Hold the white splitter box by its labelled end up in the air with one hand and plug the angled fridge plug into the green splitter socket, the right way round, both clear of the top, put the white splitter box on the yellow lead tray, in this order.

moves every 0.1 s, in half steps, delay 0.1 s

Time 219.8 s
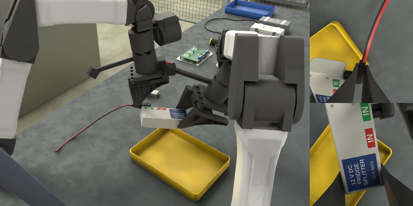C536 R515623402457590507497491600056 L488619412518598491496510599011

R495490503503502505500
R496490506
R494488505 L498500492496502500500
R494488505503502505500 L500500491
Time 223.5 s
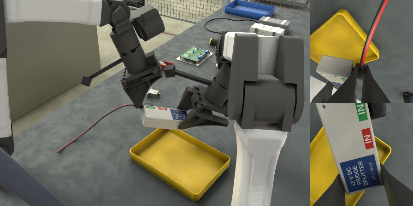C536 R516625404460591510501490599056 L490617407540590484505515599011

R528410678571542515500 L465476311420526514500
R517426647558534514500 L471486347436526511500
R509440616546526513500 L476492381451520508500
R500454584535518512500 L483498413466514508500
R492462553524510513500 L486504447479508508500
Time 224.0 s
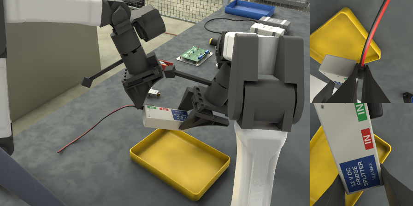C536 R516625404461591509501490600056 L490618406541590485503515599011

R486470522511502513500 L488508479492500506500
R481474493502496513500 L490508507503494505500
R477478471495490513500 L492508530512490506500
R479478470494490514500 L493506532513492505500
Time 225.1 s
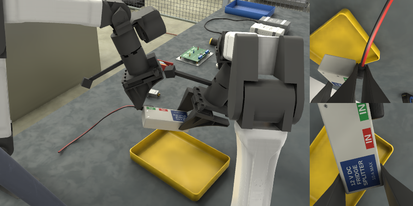C536 R516625402460591507499492600055 L490618407540591488501512599011

hold
L494506501500498504513
hold
hold
L494506501
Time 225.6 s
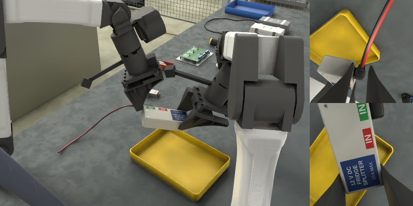C536 R516625402459591507499492600055 L490618407540591489501512599024

R490478503506500508500
R499486494504504503500 L496498502501500502500
R509494482502510495500 L500490504502500499500
R518498469501520488500 L500482504
R520500464503526488500 L500474504
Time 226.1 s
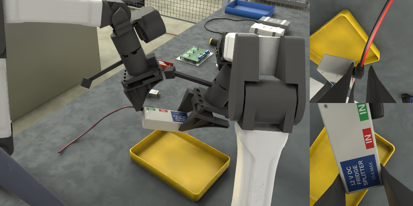C536 R517626401462592507501492600055 L490618408540591488501512599024

R522504458504530485500 L498472505501502497500
R523508456504532485500 L496472506
R520514453502532486500 L495472504500500500500
R514522455502530486500 L495470504
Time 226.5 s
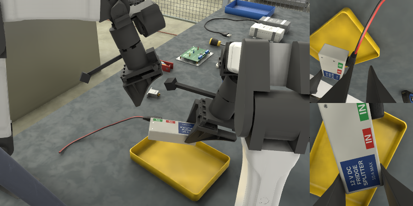C536 R522629392475596513519492598055 L489614408540591488502512599024

R514532464503524488500 L496474506
R512540474503516492500 L495480509500498500500
R505548487503510496500 L491476513500496500500
R498552496502504499500 L486470518501496497500
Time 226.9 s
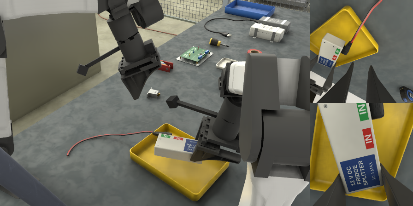C536 R525636384487598515534491594055 L488609409540591489501512599024

R497544504 L484470521501494497500
R496536506 L481472520501494497500
R496526502 L485474516501496497500
R496518500 L490478511
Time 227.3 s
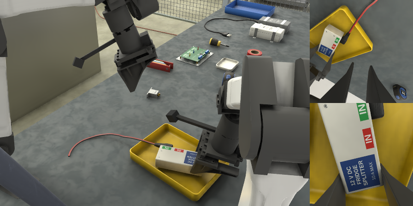C536 R526645383488598516535489593055 L486606413540591490497512599024

R496512500
L496486502
hold
hold
R497512499498500501520
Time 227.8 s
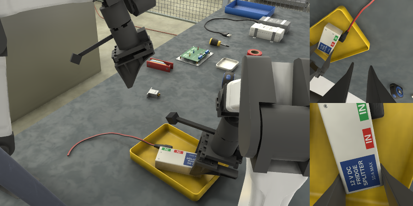C536 R525646383488598516535489593055 L484604414540591491496512599024

hold
hold
R497508499
R497506499
R497492499501500502500
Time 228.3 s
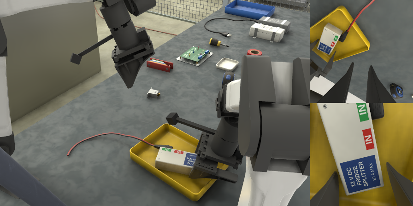C536 R525646383488598516535489593075 L484604414540591491496512599024

R499474498503500501500
R500454500504500500500
R504438505
R505426506
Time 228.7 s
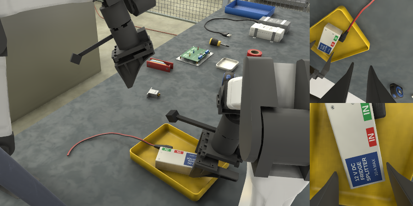C536 R526642382488598515536490593075 L484604414540591491496512599024

R506420504
R505416497
R506416495
R504432494
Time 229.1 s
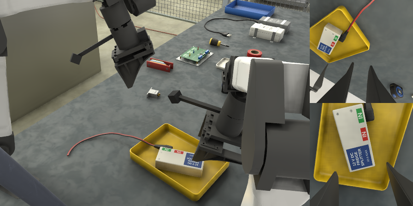C536 R527628382488598516536489593075 L484604414540591491496512599024

R501452497
R499472498
hold
hold
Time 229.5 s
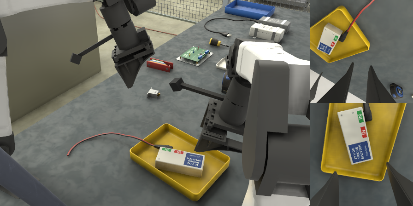C536 R527621381488598516536489593075 L484604414540591491496512599024

hold
hold
hold
hold
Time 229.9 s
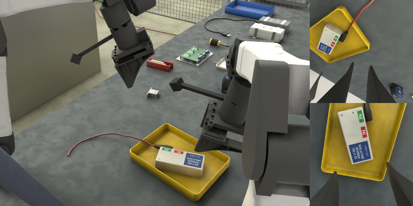C536 R527621381488598516536489593075 L484604414540591491496512599024

hold
hold
hold
hold
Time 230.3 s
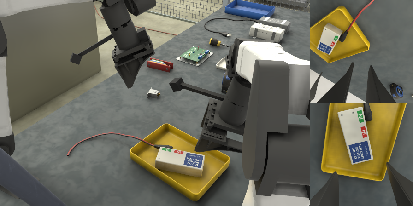C536 R527621381488598516536489593075 L484604414540591491496512599024

done
